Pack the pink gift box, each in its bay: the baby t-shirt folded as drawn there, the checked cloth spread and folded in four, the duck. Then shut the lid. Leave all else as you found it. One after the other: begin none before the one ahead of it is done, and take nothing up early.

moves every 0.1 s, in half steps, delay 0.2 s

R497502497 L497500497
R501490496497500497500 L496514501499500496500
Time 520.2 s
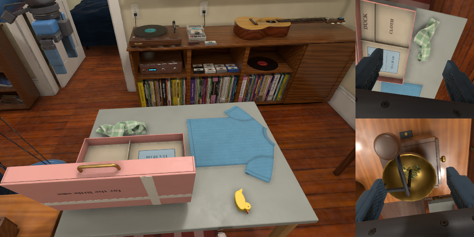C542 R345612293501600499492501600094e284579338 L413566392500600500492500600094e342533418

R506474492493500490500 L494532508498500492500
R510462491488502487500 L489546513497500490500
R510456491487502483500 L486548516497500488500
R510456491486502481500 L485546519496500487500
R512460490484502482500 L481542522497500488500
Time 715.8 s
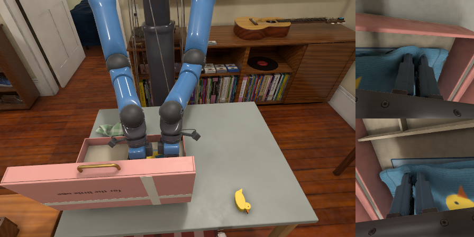C542 R465655350509592463492538592010e433596447 L490655354498592461508462408010e513595453

hold
hold
hold
hold
R500506500500500500495 L500506500502500499495
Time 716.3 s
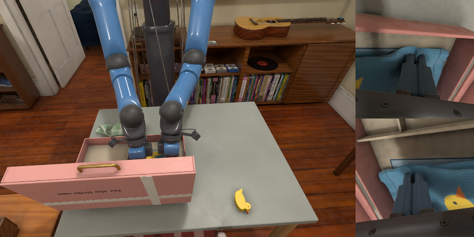C542 R465655350509592463493538592005e433596447 L490655354497592461508461408005e513595453

hold
hold
hold
R500506500
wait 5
R501500502 L500498500
R501496502 L501494502
R499492502 L501490502
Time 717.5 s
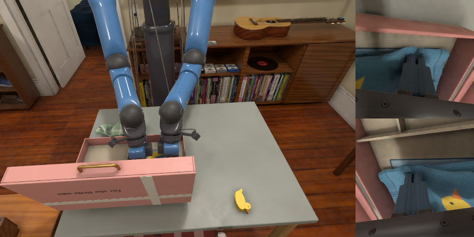C542 R465655350509592463493538592002e432596447 L490655354498592462508462408002e513595453

R499488504 L501486502
R501484504 L499484504501502502500
R502484506501502502500 L499484504
R500484506 L501484504
R499484504 L501482504
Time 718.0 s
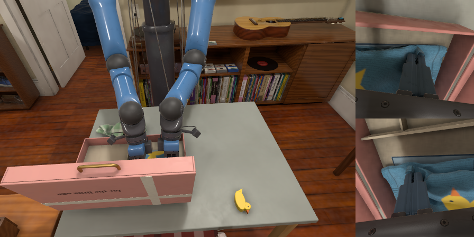C542 R465652351509592463493538592002e432597448 L490652355497592462507462408002e513596454

R499484504 L499484504
R499482504 L499482504
R500482506 L500482506
R500482506 L500480506
R500480506 L500480506
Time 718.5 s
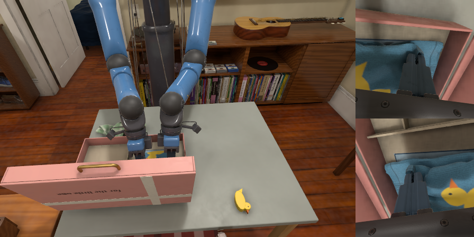C542 R465647353508593463493537592002e432597449 L490647356497592462507462408002e513596455

R500478506 L498478509
R500478506 L498478509
R500476508502500499500 L500476508
R500474508 L500474508
R500476508 L499476511
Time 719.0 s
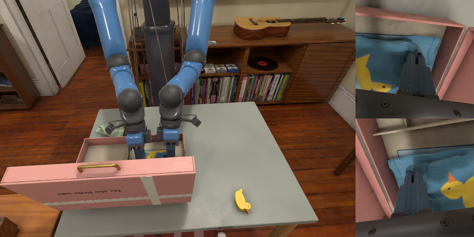C542 R465642354508593463493537592002e432598450 L489641358497592462507462408002e513597457

R500480508 L498480509
R500482506 L499482504
R499488504 L499488502
R500492500 L500494500
R499496496 L500498494
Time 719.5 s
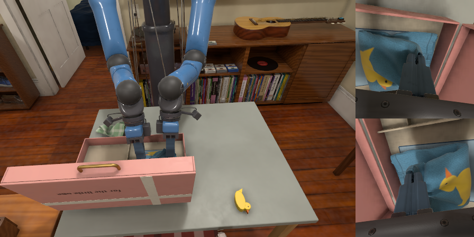C542 R465636356509593464493537593002e432598451 L489636360497592462507462408002e514598458

R499500490 L503498487
R501500481 L503500481
R502498477 L501500475
R501500475 L501500473
R499500473 L503500474
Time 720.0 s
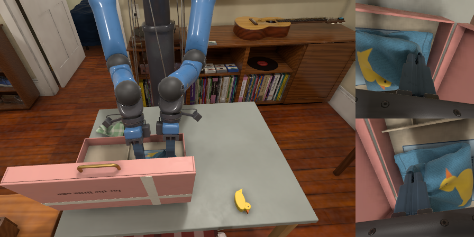C542 R465635353509593464493537593002e432597449 L490635357497592462507462408002e513596455

R499498475 L504500476
R500500479 L502498479
R501502483 L501500483
R500504485 L500502485
R500504485 L500506485
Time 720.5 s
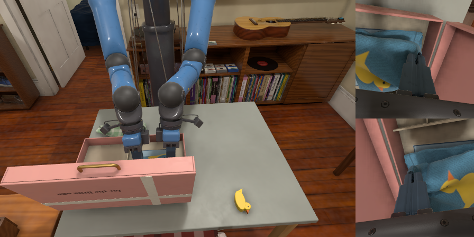C542 R465636347509593464493537593002e434594443 L490635351497592462507462408002e512593449

R501508487 L500508485
R501510487 L501510487
R499512488 L501512489
R499512490 L501512489
R500512492 L501512487
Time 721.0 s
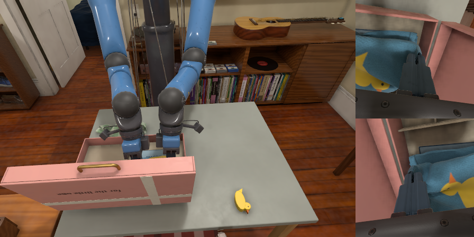C542 R465638343509593464493537593002e434592440 L490638346497592462507462408002e512591446

R500512492 L501512489
R502514491 L502514491
R500514492 L500514494
R500510492 L500510494
R501506496 L501506496
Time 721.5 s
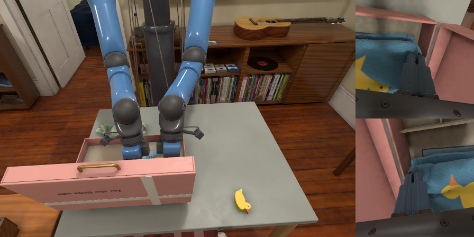C542 R465642340509593464493537593002e435590438 L491642343497592462507462408002e512589443

R500502500
hold
hold
hold
R500504500 L500504500502500499500
R499510498 L499510498
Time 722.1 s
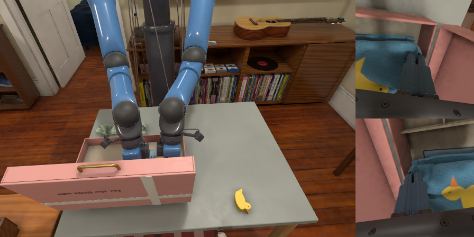C542 R465643340509593464493537593002e435590437 L491643342497592462507462408002e512588442

R499514496502500499500 L501512496502500501500
R499514496 L501516498
R499514498502498499500 L501516498504500499500
R499516498 L502516499504500499500
R499516498502500501500 L500516500504500501500
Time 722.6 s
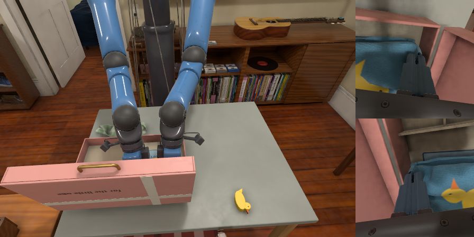C542 R465646339509593465493536593002e435589436 L491646342496593464507464407002e512587441

R499518498504500501500 L501518502504500501500
R500518500506500500500 L500518500504500501500
R498518501506500500500 L501518502506500500500
R498516501504500501500 L501516502506500500500
R498514501504500501500 L499516502506500500500
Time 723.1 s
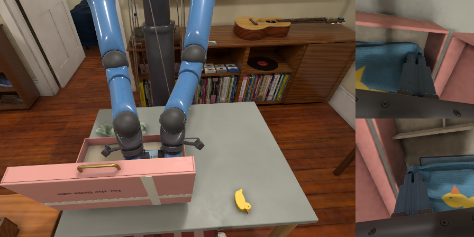C542 R465651338509595469492532594002e435587433 L491651342496595468508468405002e511584438

R500512500504500501500 L499514502
R500512500504500501500 L499512502504500501500
R501508502
L502504501502500499500
hold
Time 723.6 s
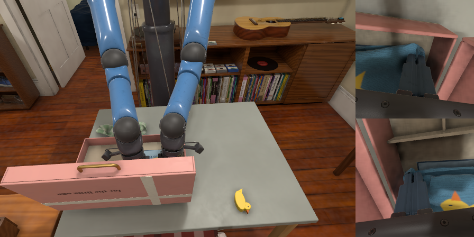C542 R465655338508596472492528596002e436584430 L491655342496596472508472404002e511581435

L501502502
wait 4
L501504502
R500504500
hold
R500502500
L502504499
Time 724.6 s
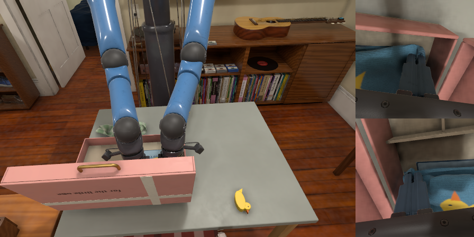C542 R465655338508596472492528596002e436584430 L491655342496596472508472404002e511581434

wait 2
L501504502
hold
R499504504 L501506504
R500504506 L500506508
R500504508 L501504510
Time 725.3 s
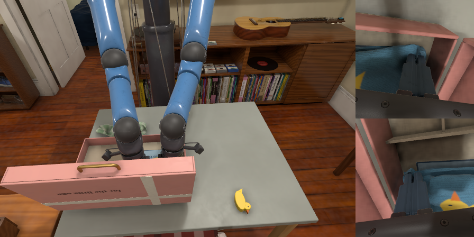C542 R465655338508596472492528596002e436584429 L491655342496596472508472404002e511580434

R499504511 L501506510
R499504511 L499508511
R499506511 L499506511
R499508511 L499506513
R499508511 L499508511
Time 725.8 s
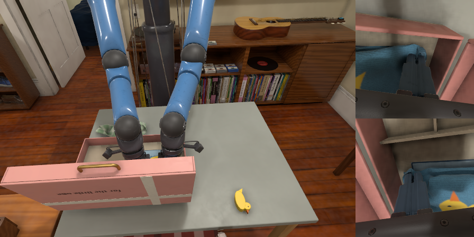C542 R465655340508596472492529595002e436586432 L491655344496596472508472404002e511583436

R499506511 L501508510
R499508511 L501508510
L500508508
hold
hold
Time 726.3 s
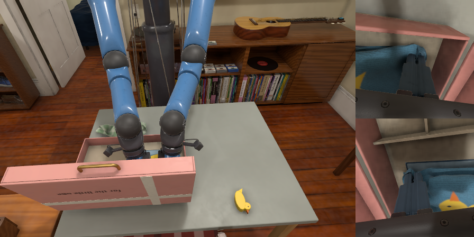C542 R465656343508595472492529595002e435588434 L490655346496596472508472404002e511585439

hold
R497506505 L500506506
R496508509 L500506508
R497508511 L501508510
R497508511 L499508513
R497508511 L499508513
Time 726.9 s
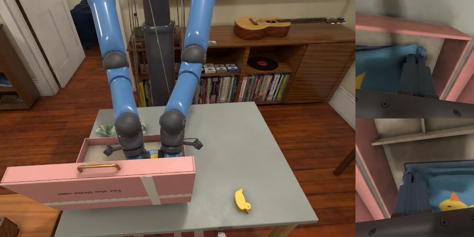C542 R464656344508595472492529595002e435589435 L490655347496596472508472404002e511586439

R497510511 L501508510
R497510511 L501508510
R497510511 L499508513
R497510511 L499508513
R497510511 L499508511
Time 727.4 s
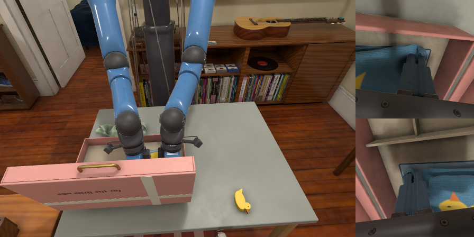C542 R464656346509595471492529595002e434590438 L490655349496596472508472404002e512587442

R495510512 L501508510
R495510512 L501508512
R496510509 L501508510
R498510507
hold
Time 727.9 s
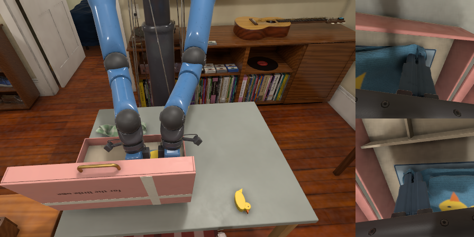C542 R463656348509595471492529595002e434592440 L490655351496596471508472404002e512589444

hold
R498506501506500500510 L500504500506500500510
R498502499511500501522 L499500498510500499522
R499498496513500503500 L501496498510500499500
R499494496513502503526 L501492496511500501521
R498488494511502501500 L501488496511500501500
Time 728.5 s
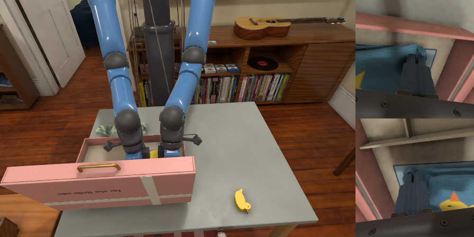C542 R463655348509596474492526596002e434591439 L490655351496597475508475403006e512588443

R501484496509500502512 L501484496508500500500
R501482496508500500500 L501482496506500500500
R501482496506500500500 L501480496504500501504
R499480496506500500500 L501482498506500500500
R501480498506500500500 L499482498506500500500
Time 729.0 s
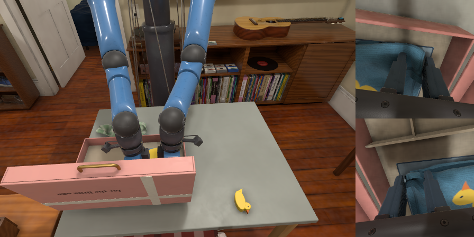C542 R463652347507598484493517598030e435586432 L490652350496598483508483402027e511584437

R502480499 L500482500
R501484502502500501503 L501482502
R499484504 L499482504
R500482506 L499484504
R500484508 L500486506
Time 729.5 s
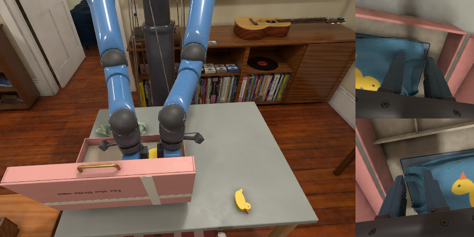C542 R463647346507599488493512599030e436584430 L490647349495599486508487401031e511582435

R500486506 L500486506
R500488506 L498486507
R500488506 L498488507
hold
L501498502
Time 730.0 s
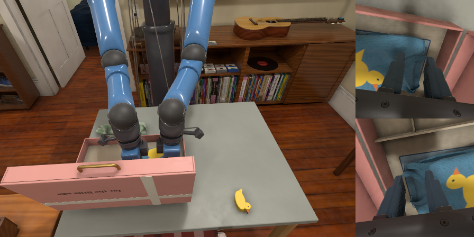C542 R463643348507599488493512599033e436585431 L490643351495599486508487401031e511583437

hold
hold
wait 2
R495488518498502499500 L500492508
R489476534498506499503 L499486519
R486472546498508499500 L499484525
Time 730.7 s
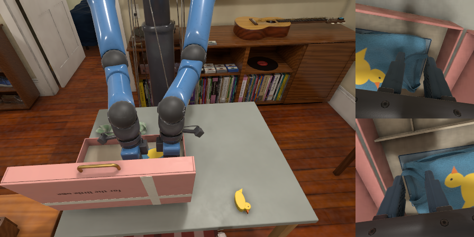C542 R463642348507599489493512599033e435586431 L490642352495599486508487401031e511584437

R486470546498510499505 L499482525498500499500
R486472547498510499500 L499482527
R486474546498510499503 L497482528498502501500
R484482546498512499500 L497482528498502501500
R482488547498514499504 L498482530
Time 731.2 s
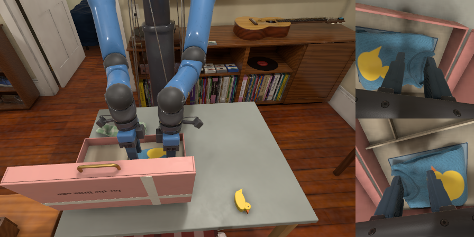C542 R460635359507599485500515599038e432594443 L490638358496599485508486401031e512589443

R482494549499518498500 L497482532498500499500
R482498549501524496504 L497486534
R481500549501526496500 L497488534
R481500549501526496504 L499490534498500501500
R481500549501528496500 L498492536498500499500
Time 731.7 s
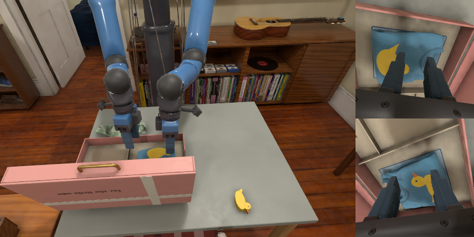C542 R455632373507598482517517597049e428601455 L489633366496598483507483402031e512594451

R481500549501528496504 L498492538
R479500552501528496500 L496492538499500498500
R479500552501528496504 L496494538498500499500
R479500550503530495500 L496494538
R479500550503530495505 L494494539
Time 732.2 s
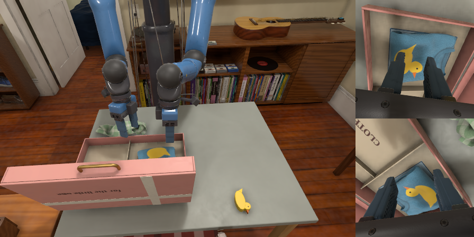C542 R450632386506598481542515589057e424605468 L488631376497598482507482402031e513598459

R480500547501528496500 L494494539499500498500
R480500547501528496504 L494494539
R478500548501528496500 L495494541498500499500
R478500546501528496504 L495496541498498499500
R479500545501530496500 L492496540
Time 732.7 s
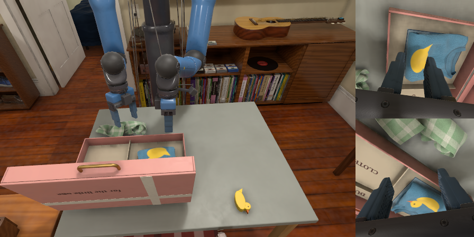C542 R444632400506598480566511574070e420607482 L487629387498598480506480402031e514602468

R479502543501528496504 L492494540499500498500
R478502541501528496500 L494496539499500498500
R480500539501528496504 L492496538498500499500
R479500537501526496500 L492498538
R481500536501526496503 L494498537499500498500
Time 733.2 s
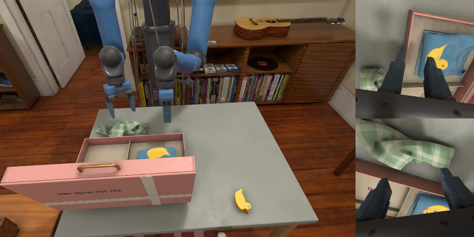C542 R438632411505598479582508556078e416607495 L485628397499598478507478403031e516604476

R481500535501526498500 L494498537499500498500
R480500533501524498504 L493498535498500499500
R481500530501522496500 L493498533
R483500528501522496503 L493498533
R484500525501522498500 L492498531
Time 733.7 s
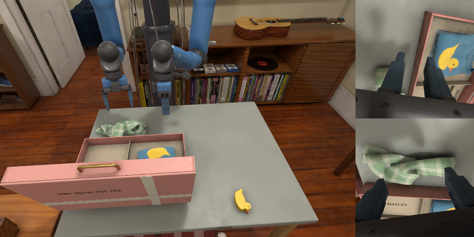C542 R432632422503598479595504531089e413605506 L483627408501597476507476403031e518606484

R486500525501520498500 L494500531499500498500
R485500521499518498500 L494498529498500499500
R486500518499516498500 L494500524
R493500512499510498500 L498500515
hold
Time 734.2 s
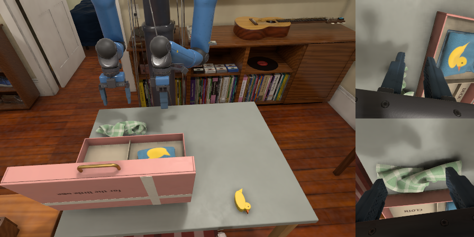C542 R428632429502598479599501512092e412603515 L481627416502597475507475404031e520607490

L500500500
hold
hold
hold
R491502496502492501500 L486500494
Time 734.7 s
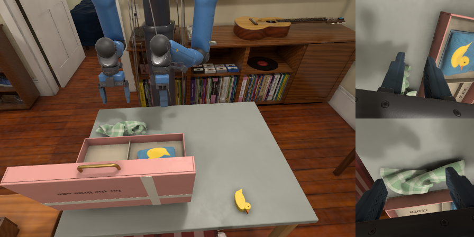C542 R427633430502598479600500507092e412602517 L481627418502597474507474404031e521607491

R483504492502484501493 L469502486502500499500
R478506489502480501500 L462504482
R476506490503478503487 L459506480504500501500
R476508490503478503500 L457508481
R476508490503476503494 L455508481502500501497
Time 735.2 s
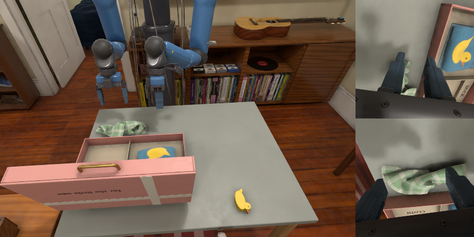C542 R424633429503598480598501517085e415603515 L476627416502597475506475403031e518606487

R474508489504474505500 L455510479502500499500
R471508487504474505494 L455512479502500499500
R471508487503474503500 L453516480504500501500
R470508488503472503493 L451518481504500501495
R470508488504472505500 L451518482502500501500
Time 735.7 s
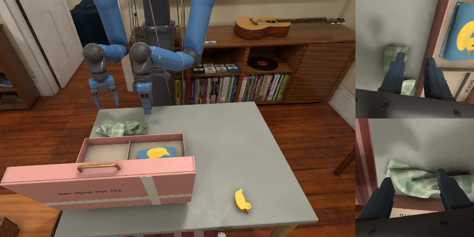C542 R417636426503599484592503540067e419604510 L463630410502598478507478403031e510604479

R471508487504472505493 L452518484502500501500
R471510487504470505500 L454520484502500501500
R470510488504472505494 L454520484502500501500
R470508488505472505500 L456520485502500501500
R471508487503472503495 L457522487502500501500
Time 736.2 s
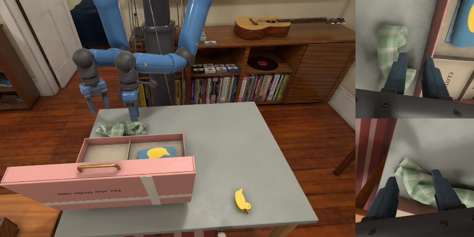C542 R409638422503599488577505563053e421606503 L450636405502598482507482402026e502601472

R472508489503474503500 L459526489502500501500
R474506489504476505494 L464528489502500499500
R476506490504478505500 L466528491502500499500
R476506490503478503496 L467528493502500501500
R479506491502480501500 L471528494
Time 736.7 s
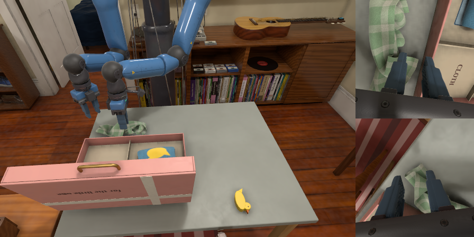C542 R401641419502600493558505581036e420607496 L439643402502599484507484402026e494596466

R481504491501482502500 L476524494
R488504495501490502500 L485514498
hold
L501498502502500499500
R502498501
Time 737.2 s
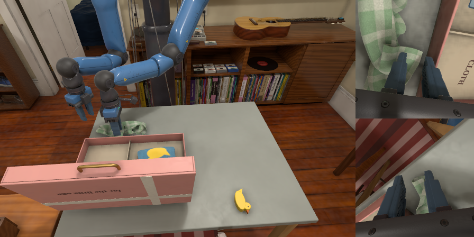C542 R395642416501600495544504590032e419607492 L432649400501599486507485401026e489593463

hold
hold
hold
L501504502
L501510502501500502500
L501512502
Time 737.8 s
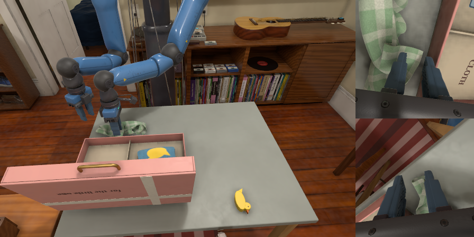C542 R396642417501600495544504590032e419607492 L432649400502599486507486401026e489593463

L499512502
L499514502
L499514502502502501500
L501514502
L500514500
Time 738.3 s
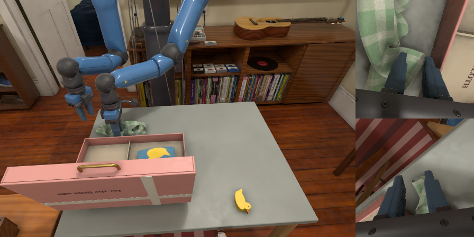C542 R396642417501600495544504590032e419607492 L431653401501599487507487401026e489593463

L500514500502500499500
L500512500
L500512500
L500510500
L500504500502500501500
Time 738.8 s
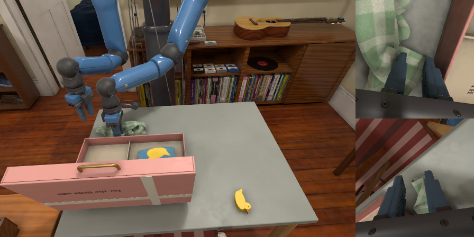C542 R396642417501600495544504590032e419607492 L431657401501599489506489401026e489592462

hold
hold
hold
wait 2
L500502500
hold
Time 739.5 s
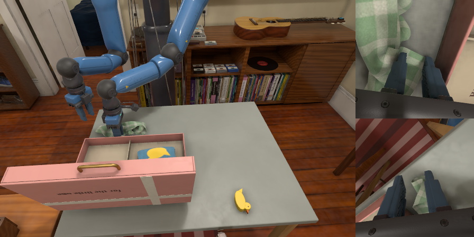C542 R396642417501600495544504590032e419607492 L431658401500599490506490401026e489592462

L500504500
hold
hold
L500504500
hold
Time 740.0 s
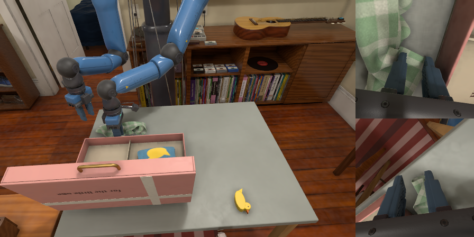C542 R396642417501600495544504590032e419607492 L431658401500599490506490401026e489592462

L502504499
hold
L500506500
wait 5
L500504500
hold
hold
hold
hold
L502506499496498499500
L502506499489498497500
L500506500484498496500
L501508502485500498500
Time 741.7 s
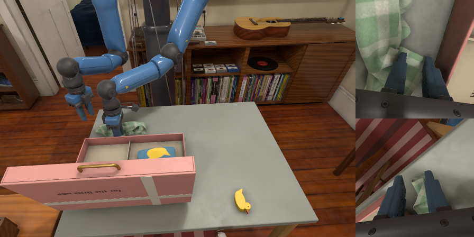C542 R396642417501600495544504590032e419607492 L431658401500599489507489401026e489592462

L501508502489500499500
hold
L501508502496500499496
L501508504494500500500
L502508506489500499491
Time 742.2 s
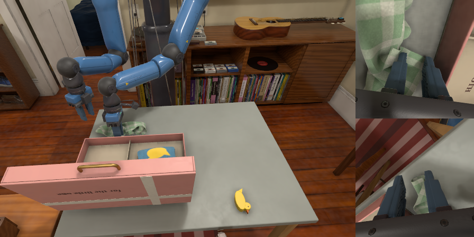C542 R396642417501600495544504590032e419607492 L431658401502598479507479403026e490594466

L500508506487500499500
L501508504485500498492
L501508504485500498500
L501508502489500499500
hold
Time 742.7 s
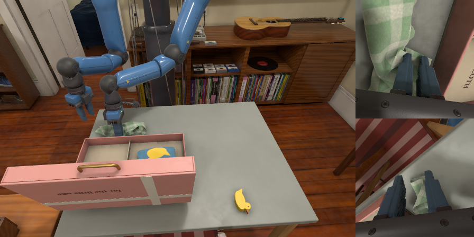C542 R396642417501600495544504590032e419607492 L431658402502596471507471405012e491596470

hold
L499496498506500500503
L501490498511502501506
L501484496515502502500
L501480498517500501504
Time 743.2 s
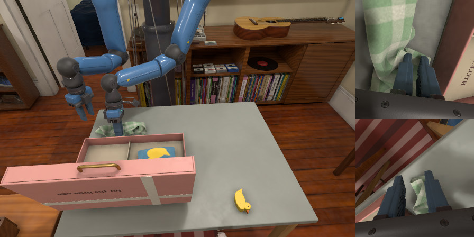C542 R396642417501600495544504590032e419607492 L431657402503594467507467406013e492597471

L499478498517500501500
L502482499515498502500
L500484500511488503500
L500486500505478503500
L500488500503474503500
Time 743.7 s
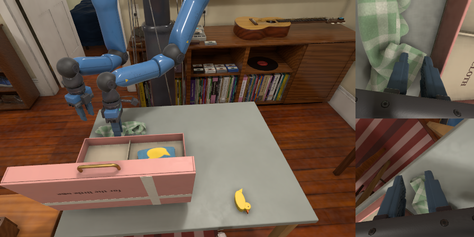C542 R396642417501600495544504590032e419607492 L431653401501598480507480402022e490594466

L499488502503474503504
L498488501503472503500
L498488501503472503505
L500490500503472503500
L498492501503470503500
